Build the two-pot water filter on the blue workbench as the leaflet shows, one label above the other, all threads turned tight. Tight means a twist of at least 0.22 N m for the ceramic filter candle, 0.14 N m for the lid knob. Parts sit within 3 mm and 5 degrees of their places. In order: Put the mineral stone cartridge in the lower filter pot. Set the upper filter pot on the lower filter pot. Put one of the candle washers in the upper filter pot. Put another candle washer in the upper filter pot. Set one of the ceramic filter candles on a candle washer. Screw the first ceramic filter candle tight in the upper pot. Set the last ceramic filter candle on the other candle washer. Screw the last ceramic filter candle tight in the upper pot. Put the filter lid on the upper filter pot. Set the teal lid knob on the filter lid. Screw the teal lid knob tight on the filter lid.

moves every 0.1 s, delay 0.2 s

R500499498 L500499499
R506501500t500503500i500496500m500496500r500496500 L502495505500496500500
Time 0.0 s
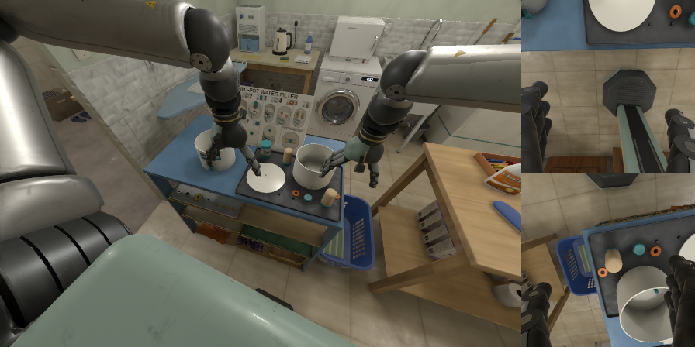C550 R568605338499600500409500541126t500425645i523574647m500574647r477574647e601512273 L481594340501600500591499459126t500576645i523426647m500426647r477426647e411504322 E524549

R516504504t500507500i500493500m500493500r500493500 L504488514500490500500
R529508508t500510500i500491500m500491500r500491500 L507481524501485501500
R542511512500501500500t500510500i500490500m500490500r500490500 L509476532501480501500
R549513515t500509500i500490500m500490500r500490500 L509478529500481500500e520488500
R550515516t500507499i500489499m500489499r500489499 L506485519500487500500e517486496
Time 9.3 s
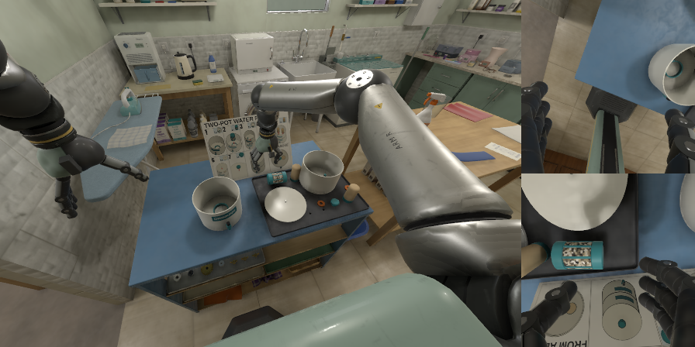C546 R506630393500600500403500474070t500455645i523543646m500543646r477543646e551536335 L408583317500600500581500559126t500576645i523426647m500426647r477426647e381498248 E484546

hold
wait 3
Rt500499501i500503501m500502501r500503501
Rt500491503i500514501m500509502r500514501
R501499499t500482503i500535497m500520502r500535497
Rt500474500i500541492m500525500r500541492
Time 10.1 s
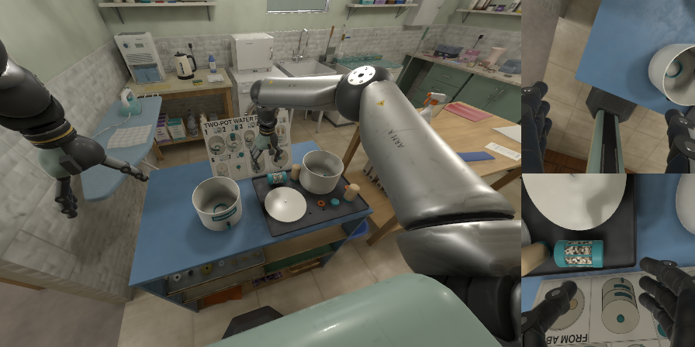C546 R506628392500600500403500474071t500455645i523544647m500544647r477544647e551534335 L408583317500600500581500559126t500576645i523426647m500426647r477426647e381498248 E484546

Rt500480499i500538486m500521498r500538486
Ri500524487r500524487
Rt500492498i500516489r500516489
Ri500509493r500509493
hold
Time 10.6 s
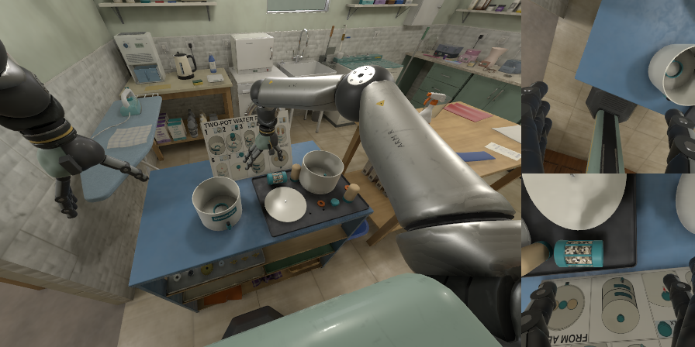C546 R506628393500600500403500474126t500429647i523594636m500572647r477594636e551534335 L408583317500600500581500559126t500576645i523426647m500426647r477426647e381498248 E484546

R501493499500494500500t500502499m500497500
R501481499500483500500t500507500m500493500
R503474498500470500500t500510500m500491500
R508472499500458500500t500510499m500490499
R515491500500450500500t500509499m500490499e503491498
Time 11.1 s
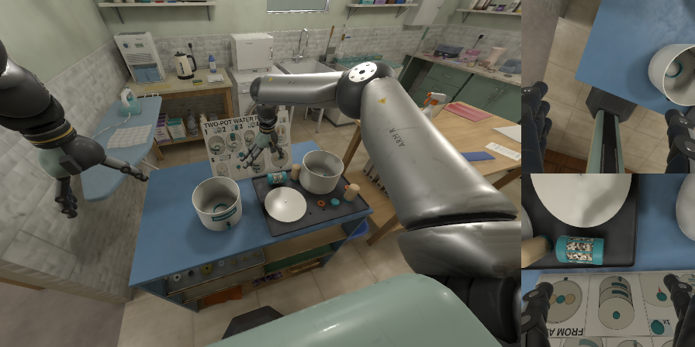C546 R506625393500600500407500463124t500428645i523601630m500570647r477601630e550531334 L408583317500600500581500559126t500576645i523426647m500426647r477426647e381498247 E484546

R520523502500447500500t500508500m500490500e511515505
R518545502499447499500t500507500m500490500e509533509
R510550501499451500500t500506500m500489500e501538509
R503543499500459500500t500507500m500489500e497531506
R500529498501472500500t500507500m500495500e496524504
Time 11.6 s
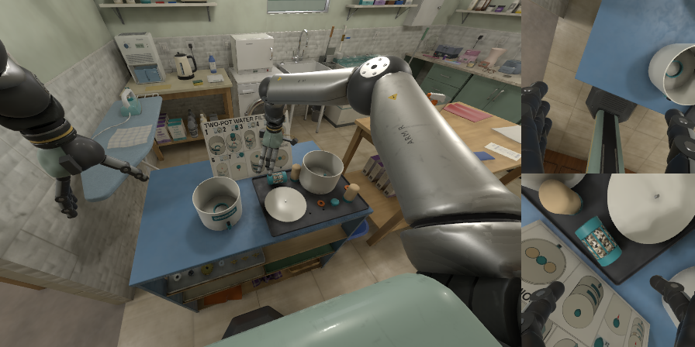C546 R513628394500600500473500404095t500441645i523601631m500554647r477601631e555532335 L408583317500600500581500559126t500576645i523426647m500426647r477426647e381498248 E484546

R500514498501484500500t500508499m500495500
R501505498t500509500
Rt500503500m500499500
Rt500506500i500500499m500486499r500500499
Rt500498500i500502498m500499500r500501499
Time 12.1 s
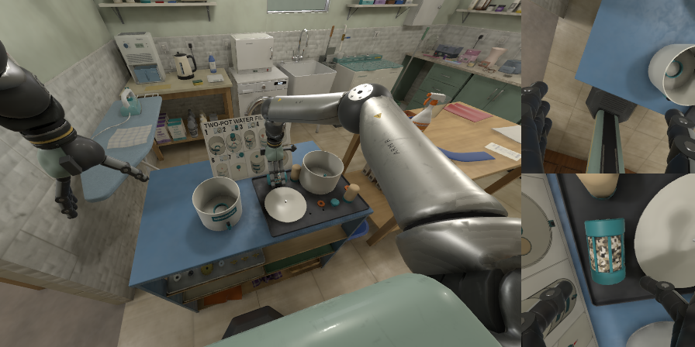C546 R514643394500600500519500402075t500451645i523601631m500543646r477601631e555542337 L408583317500600500581500559126t500576645i523426647m500426647r477426647e381498248 E484546

Rt500501500i500502498r500502498
Rt500503500
R500499498i500504496r500504496
hold
hold
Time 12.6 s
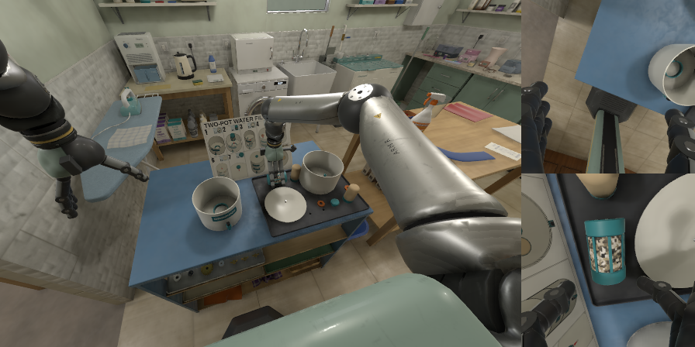C546 R514643394500600500519500402070t500453645i523600632m500541647r477600632e555542336 L408584317500600500581500559126t500576645i523426647m500426647r477426647e381498248 E484546

Ri500503498r500503498
hold
R501500499
R500508500500501500500
R500517501
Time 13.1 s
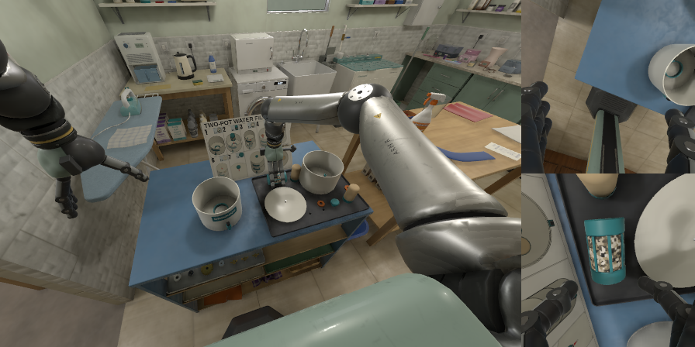C546 R514643394500600500519500402068t500456645i523602630m500541646r477602630e555542336 L408583317500600500581500559126t500576645i523426647m500426647r477426647e381498248 E484546

R500524500500501500500
R500526499e492525501
R500522499e493524500
R501514498
R501509498
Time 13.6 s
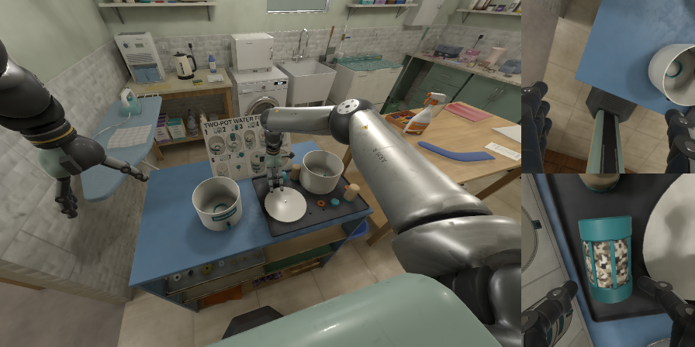C546 R513654394500600500517500401068t500456645i523602629m500541646r477602629e552550337 L408583317500600500581500559126t500576645i523426647m500426647r477426647e381498248 E484546

R501507498
R501503499
hold
hold
hold
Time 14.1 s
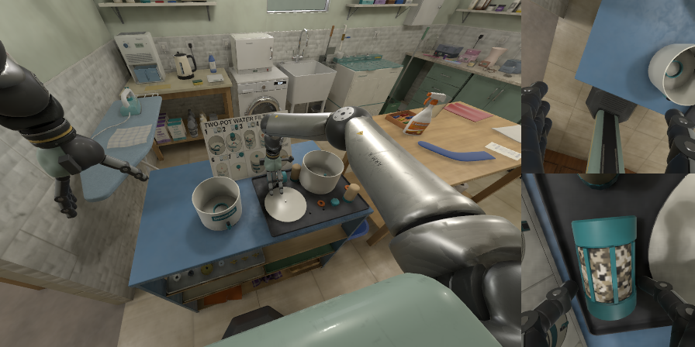C546 R513658394500600500517500401068t500456645i523602629m500541646r477602629e552554337 L408583317500600500581500559126t500576645i523426647m500426647r477426647e381498247 E484546

R499499498t500503500m500496500
R497499498t500505500m500495500
Rm500495500
Rt500505500m500495500
Rt500505500m500499500
Rt500505500m500501500
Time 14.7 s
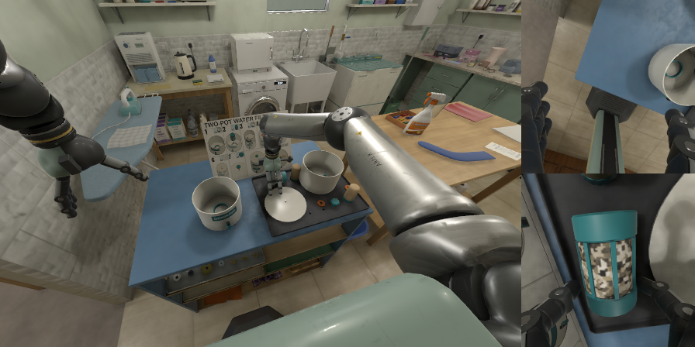C546 R512658394500600500517500401060t500460645i523602629m500537647r477602629e551554337 L408583317500600500581500559126t500576645i523426647m500426647r477426647e381498248 E484546

Rt500505500m500501500
Rt500505500
Rt500505500
Rt500501500m500498500
R501498498t500504499i500498502m500493499r500498502
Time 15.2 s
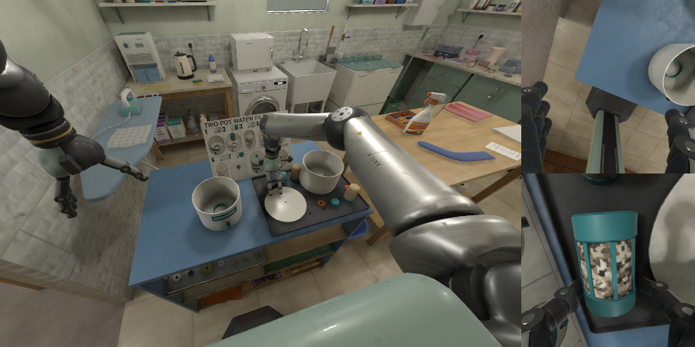C546 R512658394500600500517500401054t500466645i523602629m500537647r477602629e551554337 L408583317500600500581500559126t500576645i523426647m500426647r477426647e381498247 E484546

R502493498t500507498i500494505m500487498r500494505
R504486499t500508498
R505480500t500509498i500494505m500488498r500494505
R505476499i500494505r500494505
R506475499i500493505m500487498r500493505
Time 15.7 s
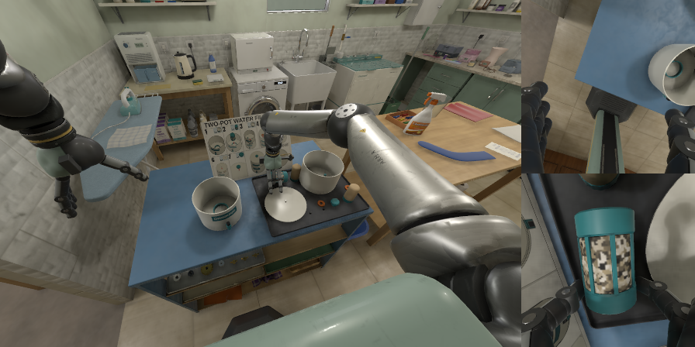C546 R513655394500600500517500401050t500467645i523597634m500536646r477597634e552552337 L408583317500600500581500559126t500576645i523426647m500426647r477426647e381498247 E484546

R506475500i500493505r500493505
R507476500
R506477499i500495503r500496503
R506480499
R506484500r500499500
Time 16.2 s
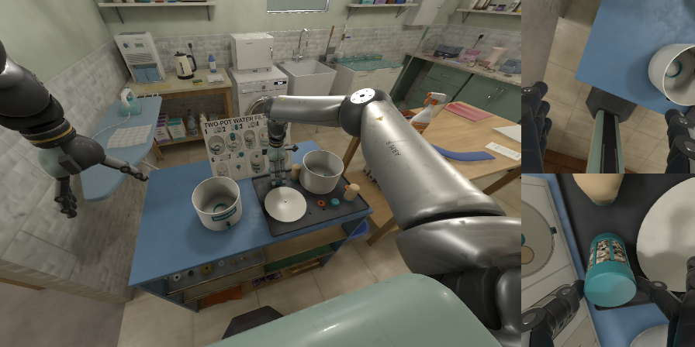C546 R516642395500600500517500402050t500468645i523589640m500535646r477589640e557545337 L408583317500600500581500559126t500576645i523426647m500426647r477426647e381498247 E484546

R504490499i500497501r500501499
hold
Ri500497502
Ri500495502
hold
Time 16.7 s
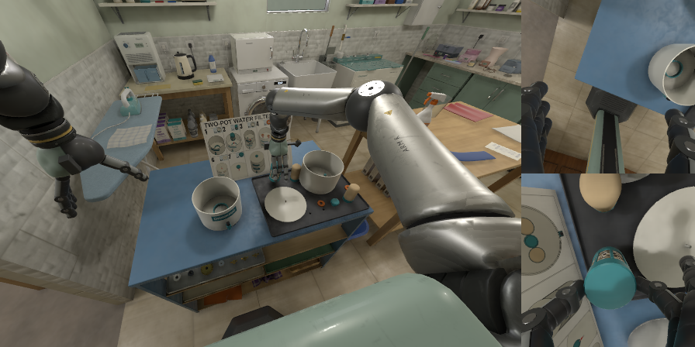C546 R518637395500600500517500401050t500468645i523583643m500535646r477584643e559541336 L408583317500600500581500559126t500576645i523426647m500426647r477426647e381498247 E484546

Ri500498501
R500500498i500499501
R499503498
R498505498
R498507498i500500499
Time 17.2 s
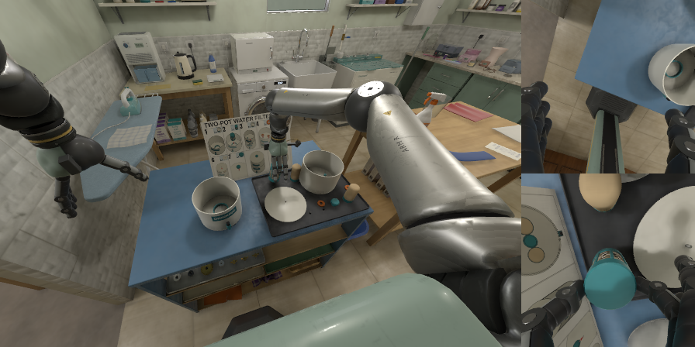C546 R518638395500600500517500402050t500468645i523579645m500535646r477584643e558541336 L408583317500600500581500559126t500576645i523426647m500426647r477426647e381498247 E484546

R498506498
R499504498i500500499
R500502499
hold
hold
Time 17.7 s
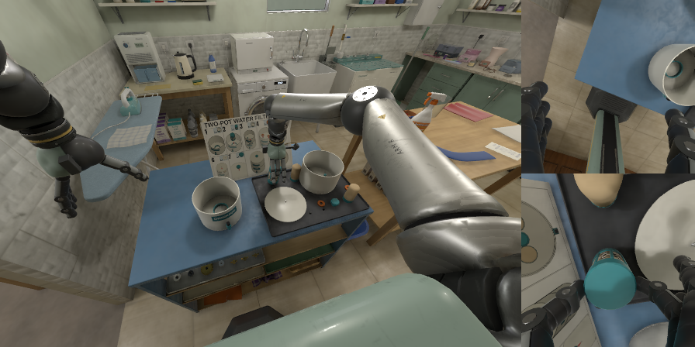C546 R516641395500600500517500402050t500468645i523578645m500535647r477584643e557543336 L408583317500600500581500559126t500576645i523426647m500426647r477426647e381498247 E484546

R500498498
R500499498
R501501498
R501503499
R501503499
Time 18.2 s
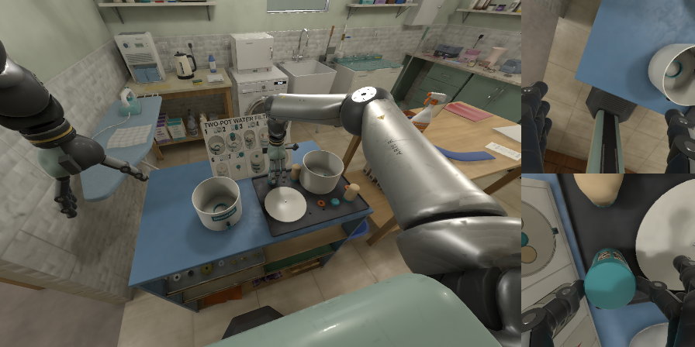C546 R516642395500600500517500402050t500468645i523578644m500535647r477584643e557544337 L408583317500600500581500559126t500576645i523426647m500426647r477426647e381498247 E484546

R501503498
R501503498
R501503498
R501498498
hold
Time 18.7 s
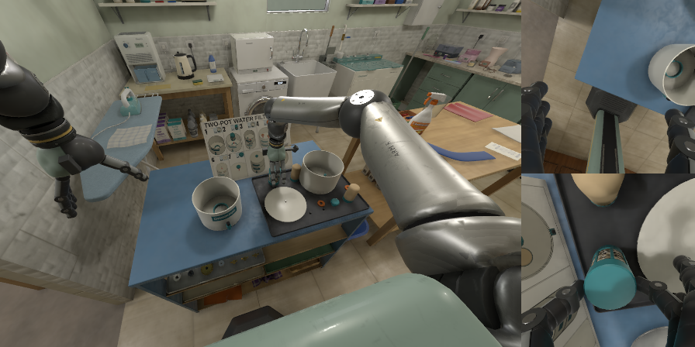C546 R516644395500600500517500401050t500468645i523578644m500535646r477584643e557545337 L408583317500600500581500559126t500576645i523426647m500426647r477426647e381498247 E484546

hold
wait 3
R501499499m500489498
Rt500502501i500499501m500494500r500503498
Rt500485505i500498502m500504503r500502499
Rt500469503i500497502m500522503r500497501
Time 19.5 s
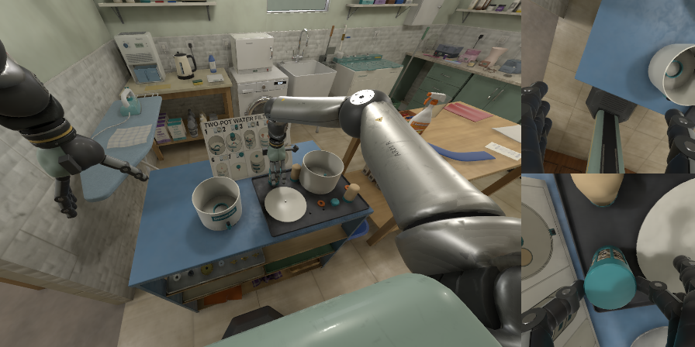C546 R516644395500600500517500401050t500468645i523578644m500535646r477584643e557545337 L408583317500600500581500559126t500576645i523426647m500426647r477426647e381498247 E484546

Rt500462499i500497502m500534501r500492503
Rt500472497i500497501m500530498r500492503
Rt500482496r500495502
Ri500499500m500508497r500497501
Rt500494498
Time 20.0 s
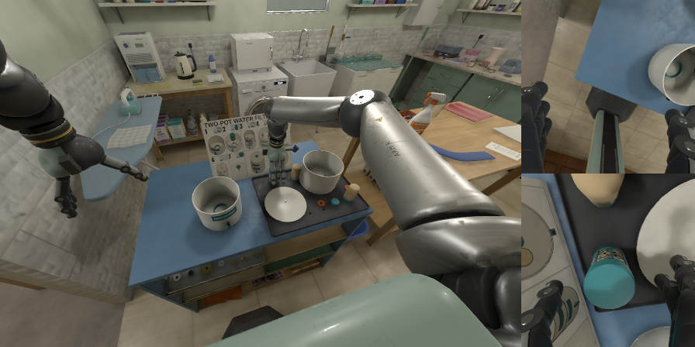C546 R516644395500600500517500401115t500434648i523575647m500566649r477577646e557545337 L408583317500600500581500559126t500576645i523426647m500426647r477426647e381498248 E484546

Rt500499499i500499500m500501499r500497500
Rt500504500i500495500m500496500r500495500
Rt500504500m500495500
Rt500503500i500496500m500495500r500496500
Rt500503499i500497499m500496499r500496499
Rt500503499i500496499m500496499
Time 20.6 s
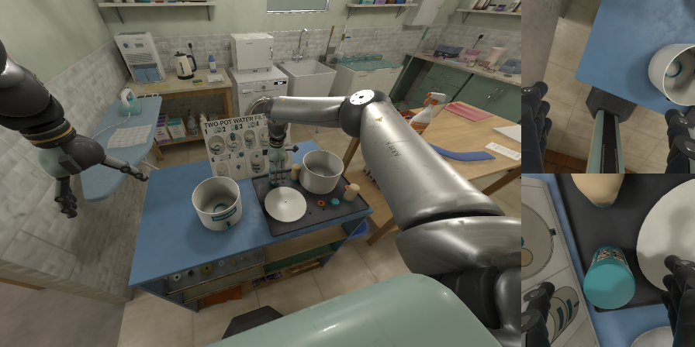C546 R516644395500600500517500401121t500429646i523568647m500568647r477569647e557545337 L408583317500600500581500559126t500576645i523426647m500426647r477426647e381498248 E484546

Rt500503500i500496500m500495500r500496500
Rt500503500i500495500m500494500r500495500
Rt500503500i500495500m500494500r500495500
Rt500503500i500495500m500495500r500495500
Rt500503499i500495500m500494500r500495500
Rt500504499i500495500m500494500r500495500
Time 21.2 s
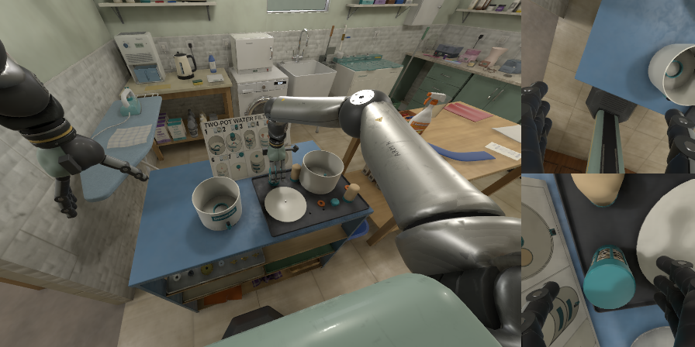C546 R516644395500600500517500401107t500435645i523560647m500559646r477561647e557545337 L408583317500600500581500559126t500576645i523426647m500426647r477426647e381498248 E484546

Rt500504499i500495500m500494500r500495500
Rt500504500i500495500m500494500r500495500
Rt500505500i500495500m500494500r500495500
Rt500505500i500495500m500494500r500495500
Rt500505500i500495500m500494500r500495500
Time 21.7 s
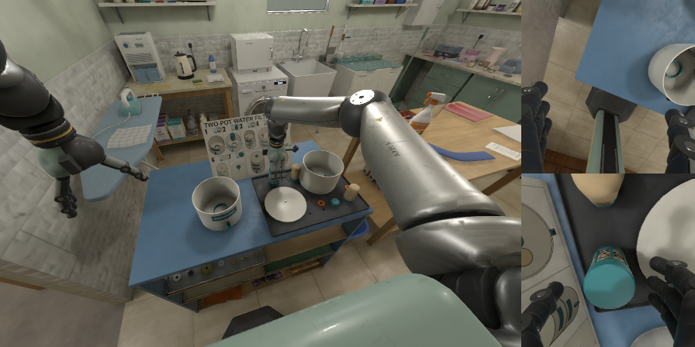C546 R516644395500600500517500401093t500440645i523553647m500550646r477553646e557545337 L408583317500600500581500559126t500576645i523426647m500426647r477426647e381498248 E484546

Rt500505500i500495500m500494500r500495500
Rt500505500i500495500m500494500r500495500
Rt500506500i500495500m500495500r500495500
Rt500506500i500495500m500495500r500495500
Rt500506500i500495500m500495500r500495500
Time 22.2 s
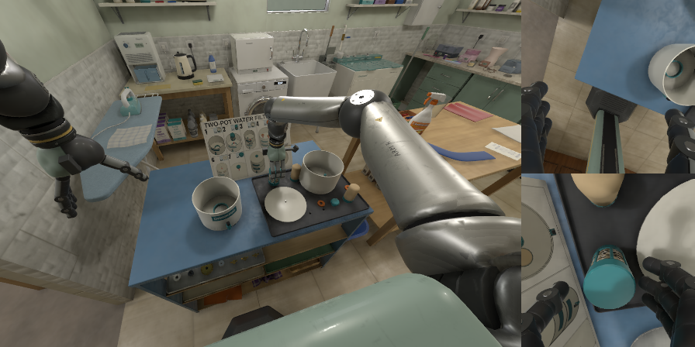C546 R516644395500600500517500401078t500446645i523546647m500542646r477546646e557545337 L408583317500600500581500559126t500576645i523426647m500426647r477426647e381498248 E484546

Rt500505500i500495500m500495500r500495500
Rt500505500i500495500m500495500r500495500
Rt500505500i500495500m500495500r500495500
Rt500505500i500495500m500501500r500495500
Rt500505500i500495500m500501500r500495500
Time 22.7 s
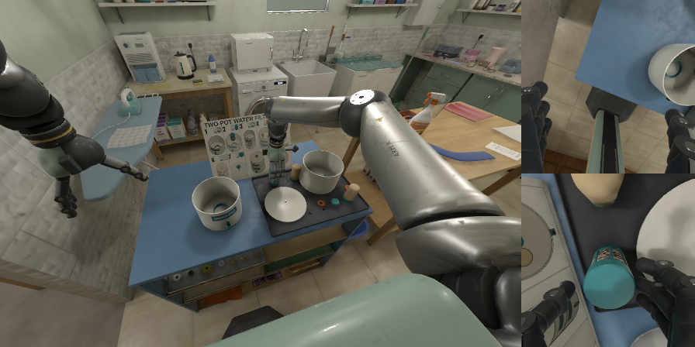C546 R516644395500600500517500402064t500454645i523539647m500536646r477539646e557545337 L408583317500600500581500559126t500576645i523426647m500426647r477426647e381498248 E484546

Rt500505500i500495500r500495500
Rt500505500i500495500r500495500
Rt500505500i500495500r500495500
Rt500505500i500495500r500495500
Rt500505500i500495500r500495500
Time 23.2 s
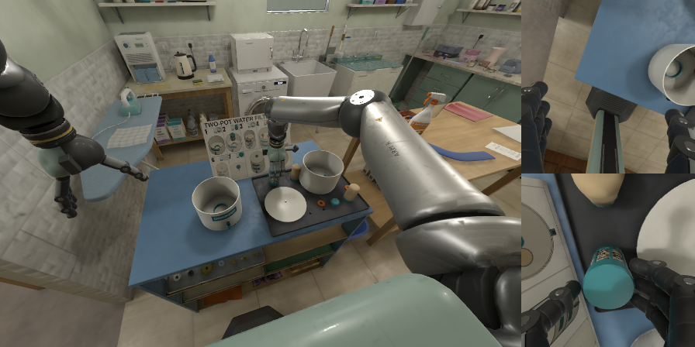C546 R516644395500600500517500401058t500460645i523532647m500536646r477532647e557545337 L408583317500600500581500559126t500576645i523426647m500426647r477426647e381498248 E484546

Rt500505500i500495500r500495500
Rt500505500i500499500r500495500
Rt500499500r500495500
Rt500499500r500495500
Rt500505499i500496499m500498500r500498499
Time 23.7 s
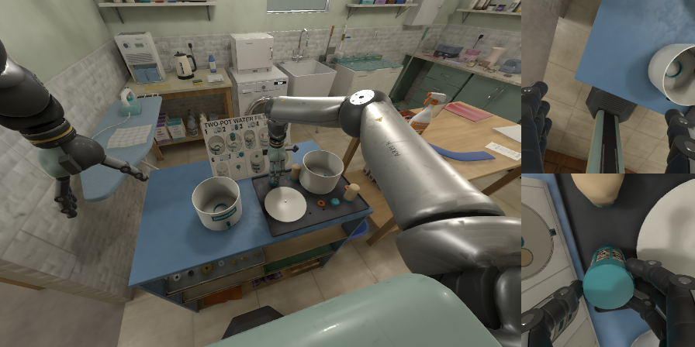C546 R516644395500600500517500401053t500465645i523528647m500536646r477525647e557545337 L408583317500600500581500559126t500576645i523426647m500426647r477426647e381498248 E484546

Rt500519496i500490498m500491499r500493498
Rt500530491i500485496m500485498r500488496
Rt500533488i500483495m500484497r500485495
Rt500532488i500481494m500482496r500483494
hold
hold
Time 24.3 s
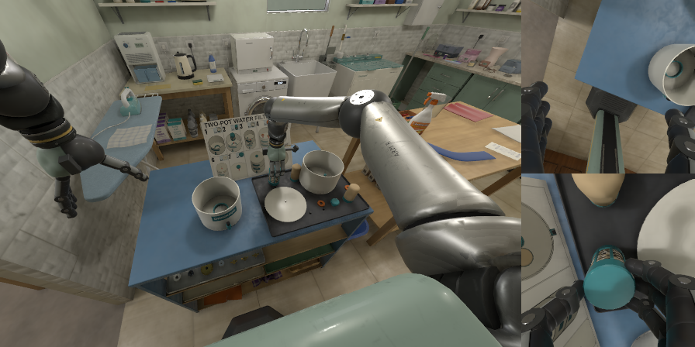C546 R516644395500600500517500401049t500468644i523527647m500534646r477523646e557545337 L408583317500600500581500559126t500576645i523426647m500426647r477426647e381498247 E484546

Rr500483495
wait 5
R501497498
R501487498
R500472499
R498455498
R494445494
R483445485e490466493
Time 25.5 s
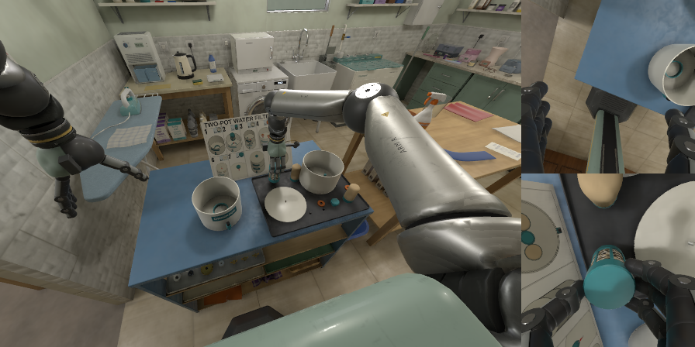C546 R516636395500600500517500401049t500468644i523527646m500534646r477523646e558542336 L408583317500600500581500559126t500576645i523426647m500426647r477426647e381498247 E484546

R470452477e484466491
R460463470e478470491
R455475466e475479492
R452479465e472482491
R452480465e470483490
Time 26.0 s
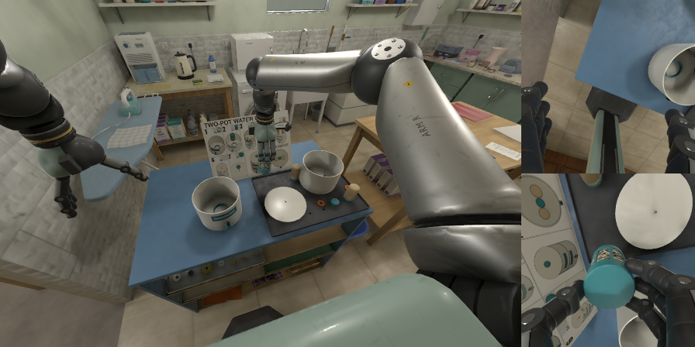C546 R501612384500600500517500402049t500468644i523527646m500534646r477523646e554524332 L408583317500600500581500559126t500576645i523426647m500426647r477426647e381498248 E484546

R452479464e468484488
R452479464e465484485
R453479464e464487484
R453481465e463488482
R458492469e466494484
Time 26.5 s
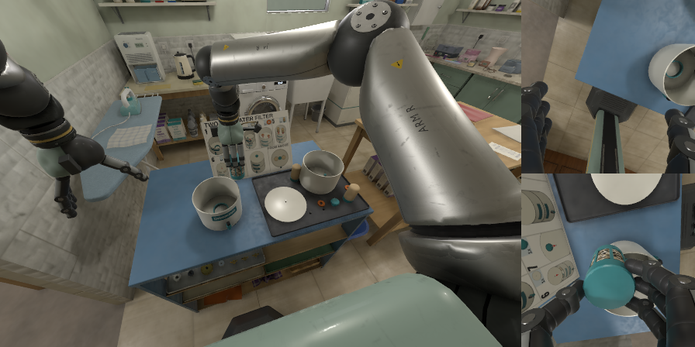C546 R474601365500600500517500402049t500468644i523527646m500534646r477523646e539514326 L408583317500600500581500559126t500576645i523426647m500426647r477426647e382498248 E484546

R467505474e472504491
R483514485e485510499
R496516495e494510503
R503510500
hold
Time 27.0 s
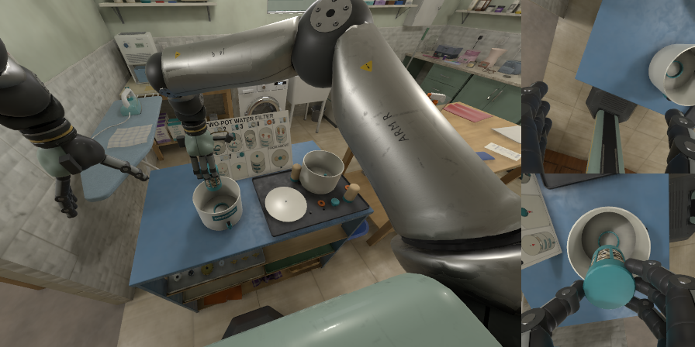C546 R457602353501600500517500402049t500468644i523527646m500534646r477523646e525512320 L409583317500600500581500559126t500576645i523426647m500426647r477426647e382498248 E484546

hold
hold
R501510498
R501524497501500501500
R502537498
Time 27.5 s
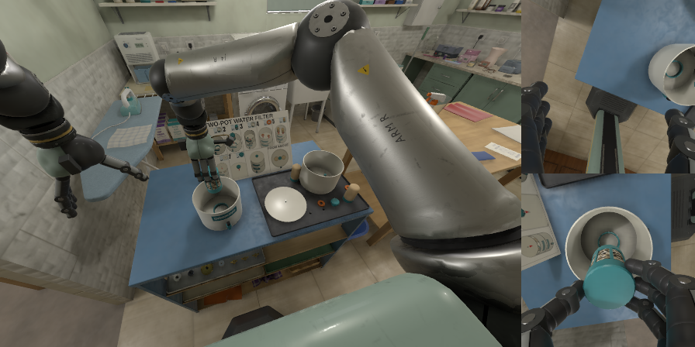C546 R457604353500600500517500402049t500468644i523527646m500534646r477523646e524513321 L408583317500600500581500559126t500576645i523426647m500426647r477426647e382498248 E484546

R502544500
R502548499
R501547498500500500500
R501540499
R501533499
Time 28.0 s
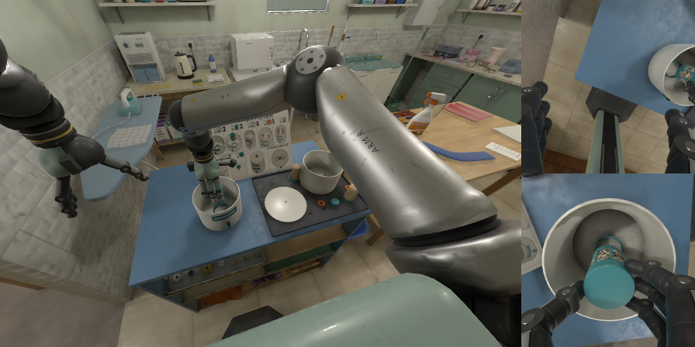C546 R457628352500600500517500402049t500468644i523527646m500534646r477523646e523525326 L408583317500600500581500559126t500576645i523426647m500426647r477426647e382498248 E484546

R502522499
R502513499
R502508499e495505499
R502508499
R501504499
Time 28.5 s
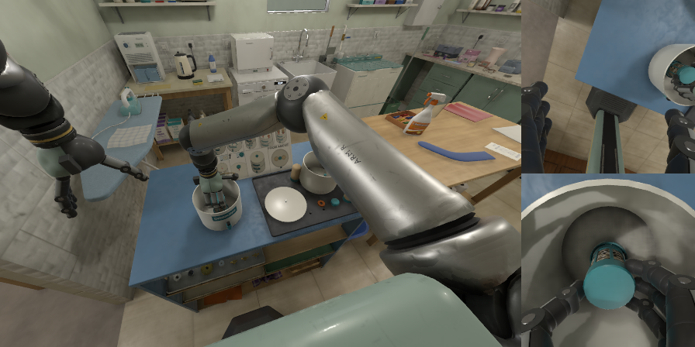C546 R457642352500600500517500401049t500468644i523527646m500534646r477523646e521536328 L408583317500600500581500559126t500576645i523426647m500426647r477426647e382498248 E484546

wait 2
Rt500524493i500486497m500486497r500487496
R502498499t500508498i500495499m500495499r500496499
R502496499t500499500i500501500m500501500r500501500
R501494499
R501484499i500501500m500501500r500501500
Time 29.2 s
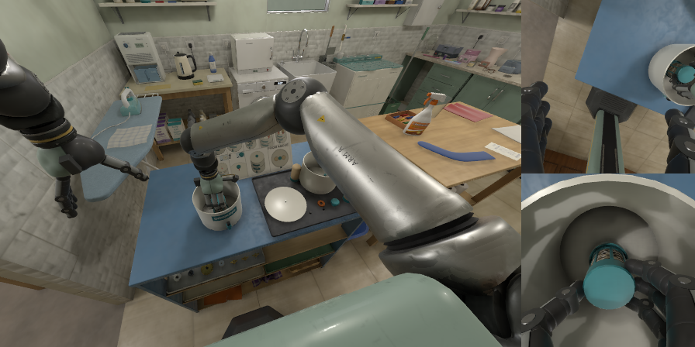C546 R457644352500600500517500402050t500467644i523527647m500534646r477523646e520537328 L408583317500600500581500559126t500576645i523426647m500426647r477426647e382498248 E484546

R503472499500500500500t500500499m500501500r500501500
R512459502500498500500t500498500i500503500m500503500r500503500
R523454507500496500500t500494500i500509500m500506500r500509500
R539466513499493500500t500490501i500512500m500509500r500516500
R552482518499490500500t500488500i500513500m500511500r500517500
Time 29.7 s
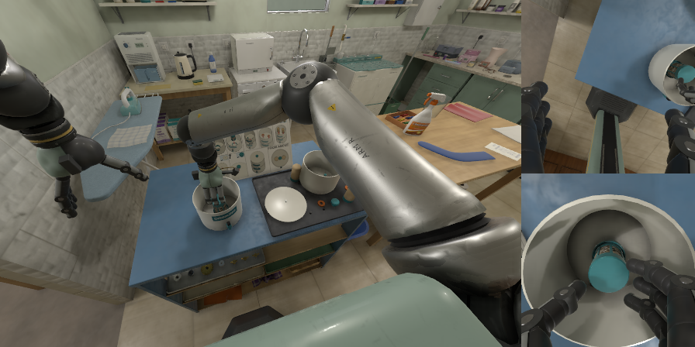C546 R459632353500600501518501402054t500465644i523529647m500537646r477526647e524529328 L409583317500600500581500559126t500576645i523426647m500426647r477426647e382498248 E484546

R559492521499488500500t500487500i500512500m500512500r500515500e542485504
R560497520500488499500t500487500i500512500m500512500r500513500e541490503
R560498520500489499500t500487500i500512500m500512500r500512500e545500505
R559498520500489500500t500488500i500512500m500511500r500512500e546508506
R559499520500488500500t500487500i500512500m500511500r500512500e544509503
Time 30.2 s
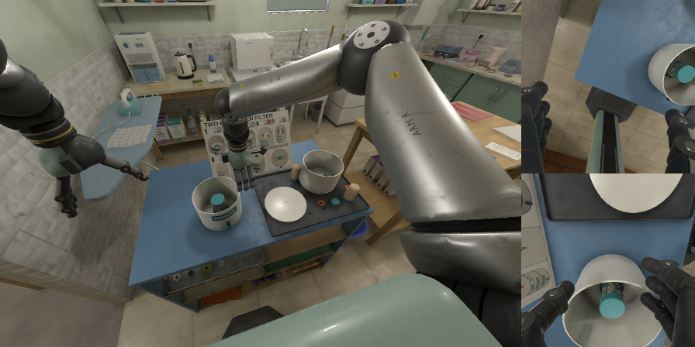C546 R485622363500600500537500407084t500450645i523547647m500552647r477547647e547518329 L408583317500600500581500559126t500576645i523426647m500426647r477426647e381498248 E484546

R560499520500488499500t500488500i500511500m500511500r500511500e542512501
R560498520500488499500t500487500i500511500r500511500
R559498520499488500500t500493500i500508499m500506500r500508499
R558497520500489500500t500496500m500503500e531507495
R558498520500489499500t500499500m500501500
